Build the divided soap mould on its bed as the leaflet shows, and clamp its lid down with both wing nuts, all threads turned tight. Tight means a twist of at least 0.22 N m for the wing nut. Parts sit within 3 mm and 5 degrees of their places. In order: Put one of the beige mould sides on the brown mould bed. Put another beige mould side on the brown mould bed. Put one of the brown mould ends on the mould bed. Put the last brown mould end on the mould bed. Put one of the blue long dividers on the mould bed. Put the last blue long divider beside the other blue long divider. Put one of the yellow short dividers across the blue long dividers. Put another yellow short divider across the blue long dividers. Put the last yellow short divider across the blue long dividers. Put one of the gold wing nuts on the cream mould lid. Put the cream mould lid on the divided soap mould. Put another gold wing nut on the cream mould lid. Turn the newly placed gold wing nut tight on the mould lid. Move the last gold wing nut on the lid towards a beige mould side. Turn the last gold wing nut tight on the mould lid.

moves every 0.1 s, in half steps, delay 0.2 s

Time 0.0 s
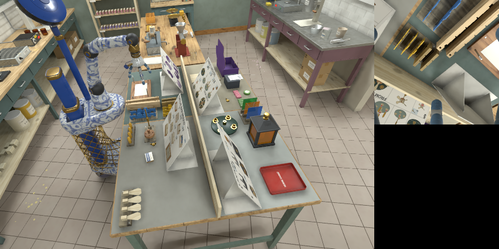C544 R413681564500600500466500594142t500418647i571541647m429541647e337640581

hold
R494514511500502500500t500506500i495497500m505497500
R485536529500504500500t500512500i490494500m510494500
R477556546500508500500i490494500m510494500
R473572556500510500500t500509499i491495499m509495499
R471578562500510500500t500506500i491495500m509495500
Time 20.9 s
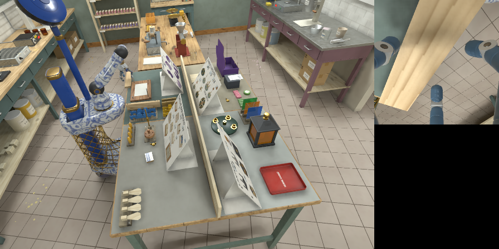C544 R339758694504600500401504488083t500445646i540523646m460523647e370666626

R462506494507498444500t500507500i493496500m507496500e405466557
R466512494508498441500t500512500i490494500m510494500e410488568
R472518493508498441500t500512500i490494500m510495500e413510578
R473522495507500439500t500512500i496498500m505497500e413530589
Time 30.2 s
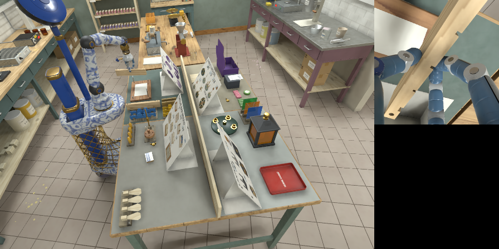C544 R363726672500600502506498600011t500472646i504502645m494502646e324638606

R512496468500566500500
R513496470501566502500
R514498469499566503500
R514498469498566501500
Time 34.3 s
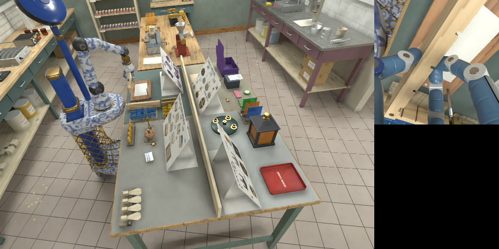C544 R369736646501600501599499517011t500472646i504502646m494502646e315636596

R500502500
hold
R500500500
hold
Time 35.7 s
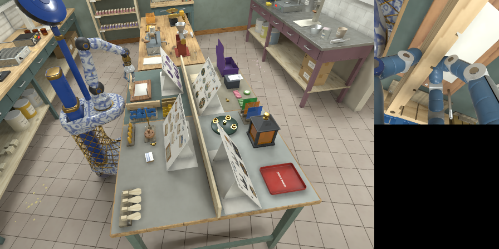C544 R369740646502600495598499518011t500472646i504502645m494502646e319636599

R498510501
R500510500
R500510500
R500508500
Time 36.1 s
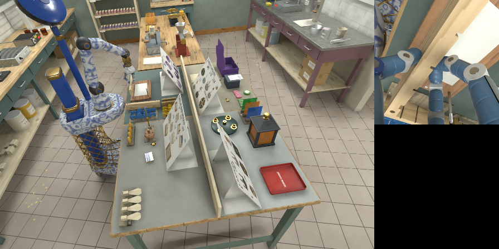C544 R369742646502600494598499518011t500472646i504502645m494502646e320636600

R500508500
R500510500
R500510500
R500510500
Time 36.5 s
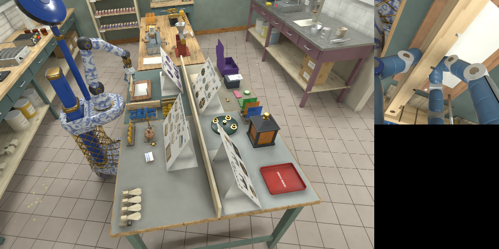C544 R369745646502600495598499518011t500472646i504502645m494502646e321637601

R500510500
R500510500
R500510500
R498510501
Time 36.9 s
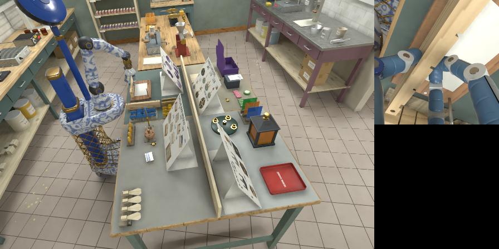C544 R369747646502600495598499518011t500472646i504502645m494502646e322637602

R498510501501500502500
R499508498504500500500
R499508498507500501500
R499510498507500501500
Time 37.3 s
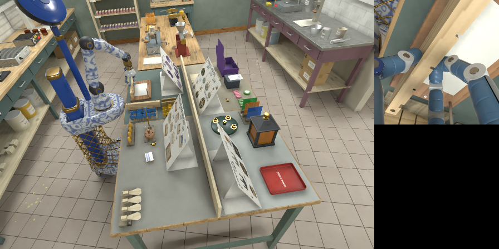C544 R369749646501600495598500518011t500472646i504502645m494502646e324637603

R500508500
R500502500
R500498500
hold
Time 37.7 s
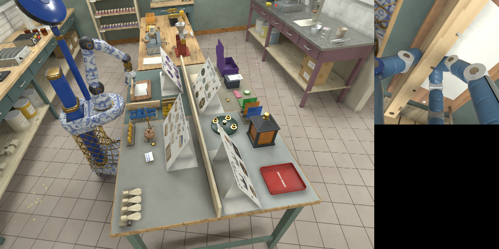C544 R369751646501600499598499518011t500472646i504502645m494502646e324637602

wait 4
R500502500t500509497i488493492m512494492
Rt500502500i498499499m502499499
Rt500499500i501500500m499500500
Rt500499500i501501500m499501500
Rt500498499i502501499m499501499
Rt500498499m498501499
Rt500492500i510505500m491505500
Rt500490501i520511500m484510501
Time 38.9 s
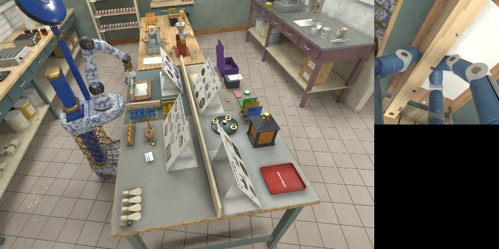C544 R369751646501600499598499518016t500469646i506504646m492504646e324637602

Rt500493501i520511501m484510501
Rt500498501i513508501m488508501
Rt500502500i506503501m494504500
R497498499t500503500
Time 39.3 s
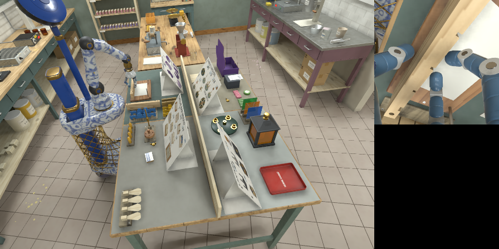C544 R369751646501600499598499518043t500460646i521512646m479511646e324637602

R495490498t500504500
R496468500t500504500
R503454492500506500500i502501500m498501500
R517464466500526500500t500503500
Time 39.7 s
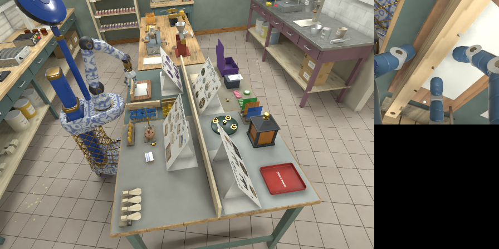C544 R368751646501600499598499518050t500463647i527515647m474515646e323637602

R528482441500544500500m498501500
R535494429500554500500t500501500
R537498423500558500500
R538500421500558500500
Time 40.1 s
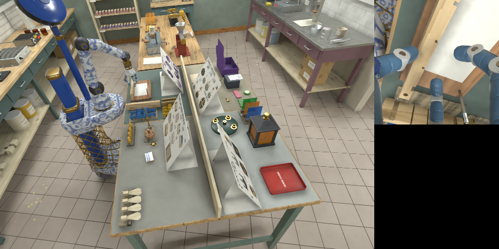C544 R371743639501600500600499500050t500467647i528516647m472516647e318636597

R537500419500558500500
R537502419500560500500
R538502421498560501500
R538500421497560499500
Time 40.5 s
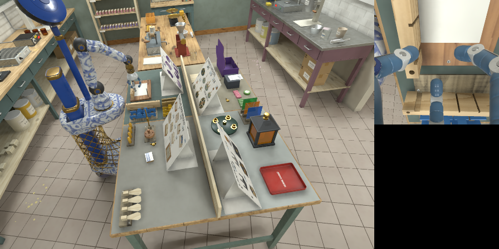C544 R379743622500600500591500458050t500467647i529516647m471516647e317636595

R538500421497558499500
R537502419499558498500
R537502419500560500500
R538504421498558501500
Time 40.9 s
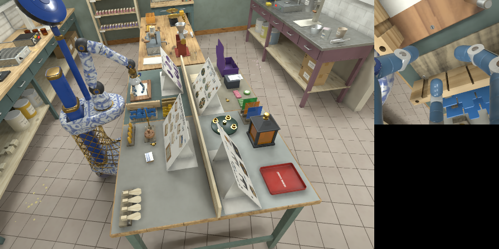C544 R387743605500600500563500423050t500467647i529516647m471516647e321636594

R536506426497556499500
R530512437497546499500
R519514456499532498500
R510510478499516498500
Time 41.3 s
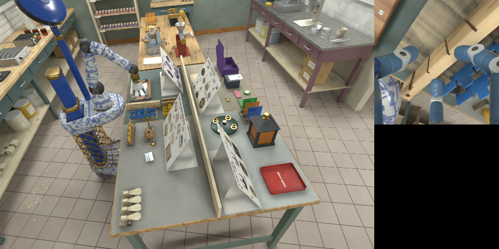C544 R395744588500600501524501403050t500467647i529516647m471516647e328637594

hold
hold
hold
hold
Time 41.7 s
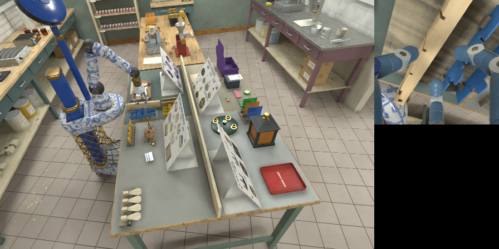C544 R398746582500600500509500400050t500467647i529516647m471516647e332638593

R500518500
R499536498t500503500i497499500m502499500
R499542498t500505500i495498500m504498500
R499536498
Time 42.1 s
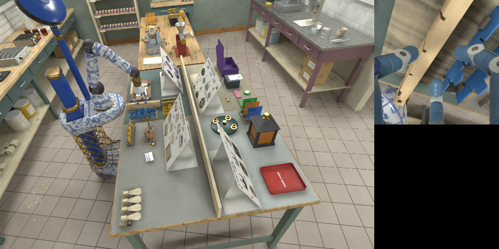C544 R398748582500600500509500400050t500467647i529516647m471516647e333638593

R500520500t500505500i496497500m504498500
R500506500t500499500i496497500m504498500
Ri496497500m504498500
Ri495497500m504498500
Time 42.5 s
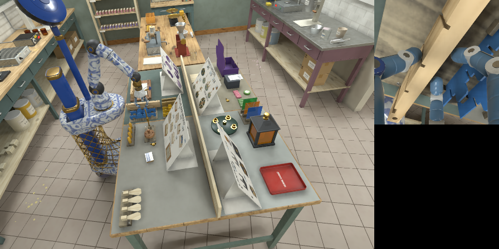C544 R398755582500600500509500400041t500472647i524514647m475514647e338640594

R500500500i495497500m504497500
Ri495497500m504497500
Ri495497500m504497500
Ri495497500m504498500
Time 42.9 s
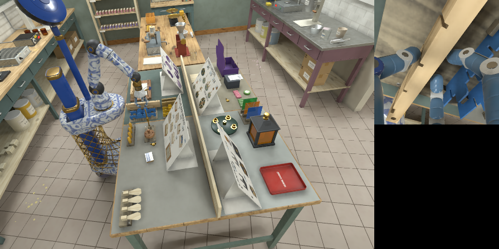C544 R398755582500600500509500400035t500469647i519511647m479512647e338640594

Ri495497500m504498500
Ri495497500m505498500
Ri495497500m505498500
Ri495497500m505497500
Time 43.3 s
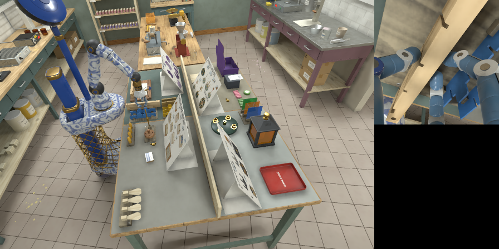C544 R398755582500600500509500400027t500470647i514508647m484509647e338640594

Ri495497500m505497500
Ri495497500m505497500
Ri495497499m505497500
Rm505497500
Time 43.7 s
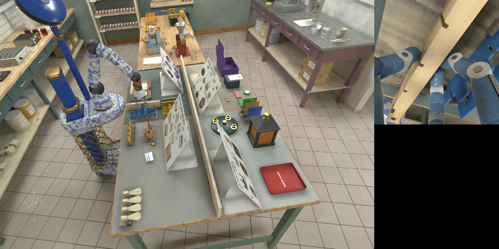C544 R398755582500600500509500400019t500470647i508505647m489506647e338640594

Rt500501500i497498498m502499499
Rt500508498i490494494m509495494
Rt500514495i482490487m516491488
Rt500517493i478488483m520489485
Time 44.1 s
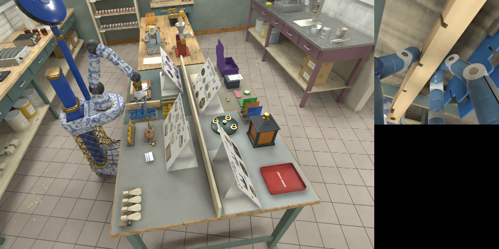C544 R398755582500600500509500400015t500469647i506503648m493504647e338640594

R500494500i479488484
R501468506500496500500t500516494
R499438518500488500500
R500420542500472500500
R501416564500456500500i479488485
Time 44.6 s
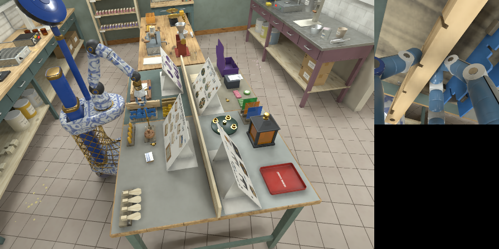C544 R398753582500600500510500401011t500472646i505503646m494503646e336639594

R500422581500444500500
R500430590501440502500
R501440597501436502500
R501450597501434502500i479488484
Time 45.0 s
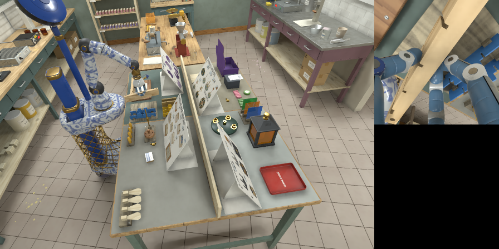C544 R398736594501600500539499408011t500472646i504503647m494503646e325637594

R499462598501432502500
R499476598501432502500
R500490599501434502500
R501502597502434499500
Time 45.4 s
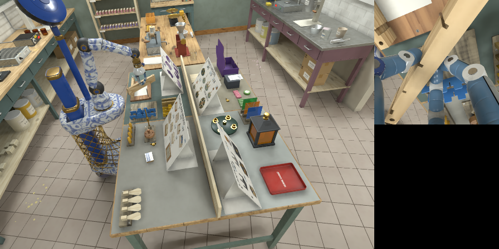C544 R398725615501600499578499437011t500472646i504503647m494503646e323637596

R499512598502434499500
R497518594503436501500
R499524580503446501500
R500524557502460499500
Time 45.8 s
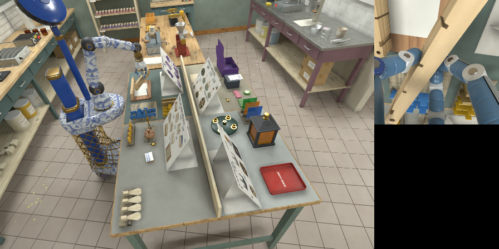C544 R397725636501600499598499482011t500472646i504503647m494503646e329638601

R499514531502478499500
hold
hold
hold
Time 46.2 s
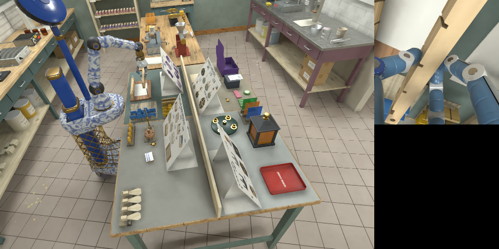C544 R397729649500600500599500513011t500472646i504503647m494503646e334640606

R500500500500500500500
hold
R507502501
R521510503503498501500
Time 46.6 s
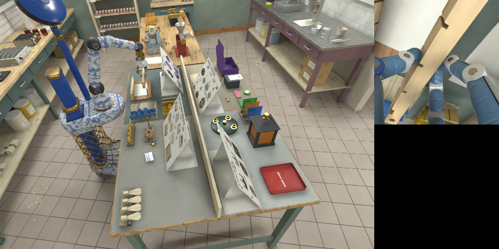C544 R397729649501600500599499514011t500472646i504503647m494503646e334640606

R523512502503498503500
R513506500
hold
hold
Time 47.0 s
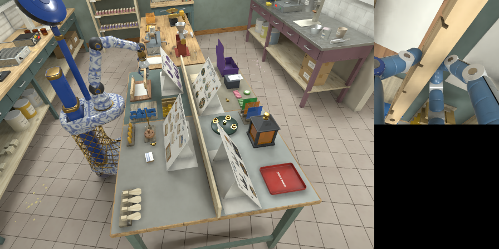C544 R401731650499600502599500515011t500472646i504503647m494503646e338641607

hold
R498500501
R498502501
R498504501
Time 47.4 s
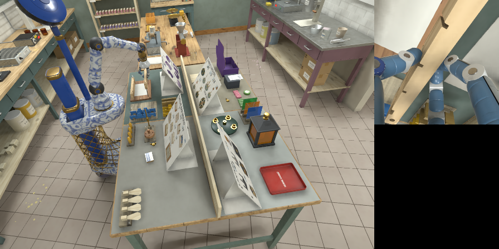C544 R401732650499600502599500514011t500472646i504503647m494503646e338641607

R500506500
R500506500
R500506500
R500504500
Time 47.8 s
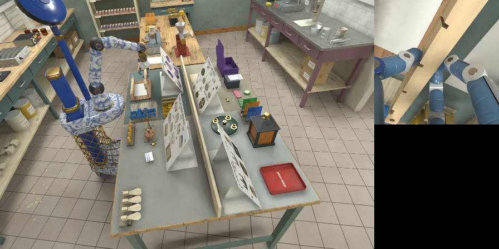C544 R401733650499600502599500515011t500472646i504503647m494503646e338641607

hold
hold
hold
R500504500
R500512500
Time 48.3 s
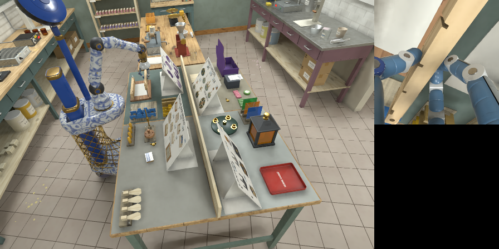C544 R401734650499600502599500515011t500472646i504503647m494503646e339641608

R500514500
R500512500
R497508499
R497504499
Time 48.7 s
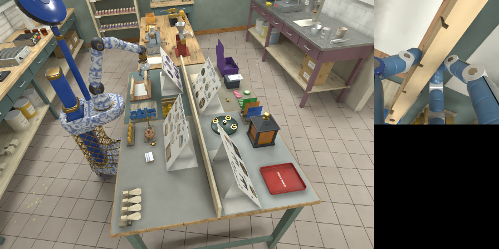C544 R401736650499600502599500515011t500472646i504503647m494503646e340641608

R500502500
hold
hold
R499500498
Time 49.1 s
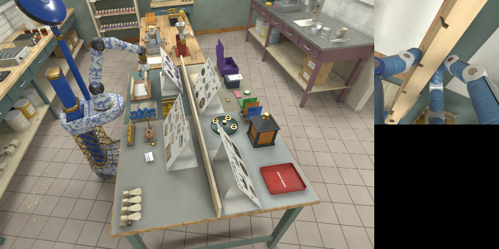C544 R401738650499600502599500515011t500472646i504503647m494503646e340642608

R500500500
R502500499
R500502500
hold
